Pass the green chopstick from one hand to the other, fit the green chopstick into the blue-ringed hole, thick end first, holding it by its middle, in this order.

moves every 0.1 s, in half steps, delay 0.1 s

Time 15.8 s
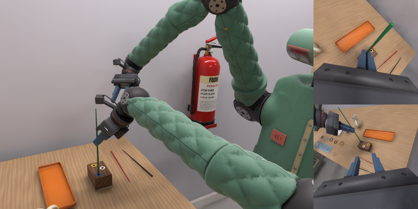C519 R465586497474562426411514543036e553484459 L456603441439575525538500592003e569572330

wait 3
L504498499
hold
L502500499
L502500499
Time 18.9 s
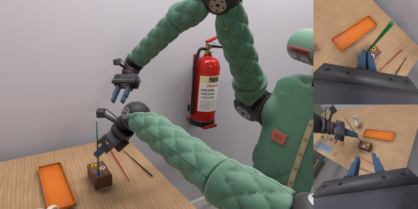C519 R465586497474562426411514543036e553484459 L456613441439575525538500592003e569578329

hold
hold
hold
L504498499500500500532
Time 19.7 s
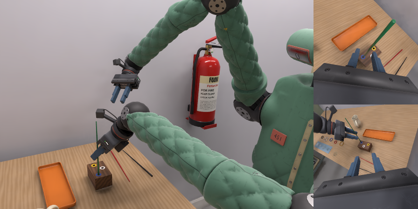C519 R465586497474562426411514543036e553484459 L456614440439575525538500592035e569578329

hold
L506492498500500500503
L513484496
L526472490500500500508
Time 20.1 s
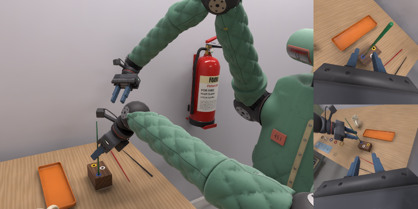C519 R465586497474562426411514543036e553484459 L457613440439575525538500592038e569578329

L545456481
L563444472500500500511
L582438466
L590442464502500499506
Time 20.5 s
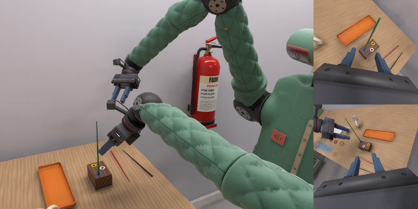C519 R465585497474562426411514543036e553484459 L467604436439575525538500592057e575573323

L584452466
L568464470
L546476481
L530486489
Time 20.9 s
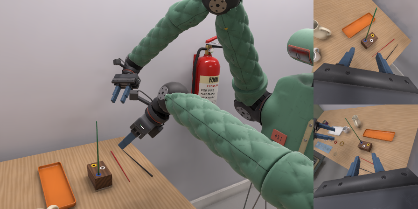C519 R465585497474562426411514543036e553484459 L483594429439575526538499592063e586568313

L515494496
L506496498500502500503
hold
hold
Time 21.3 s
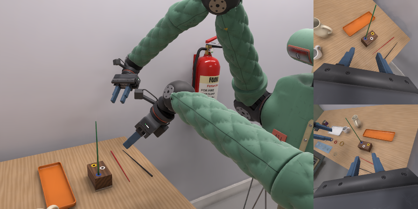C519 R465585496474562426411514543036e553484459 L486593428439575526539499592064e589568311

hold
hold
hold
hold
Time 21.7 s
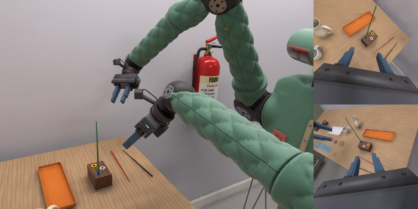C519 R465585496474562426411514543036e553484459 L486593428440575526539499592066e589568311

L501498504
hold
hold
L502496501
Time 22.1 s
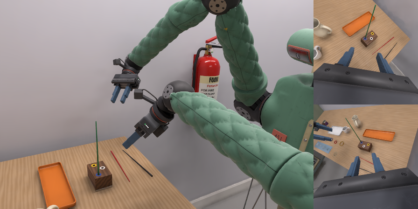C519 R465585496474562426411514543036e553484459 L486594428440575526539499592066e589568311

hold
hold
hold
hold
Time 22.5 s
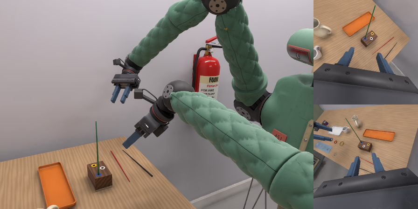C519 R465585496474562426411514543036e553484459 L486593428440575526539499592066e589568311

hold
hold
hold
hold
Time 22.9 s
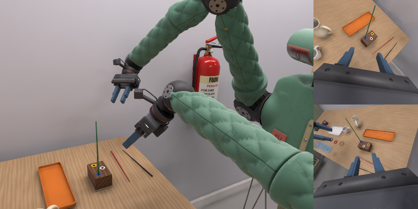C519 R465585496474562426411514543036e553484459 L486593428440575526539499592066e589568311

done
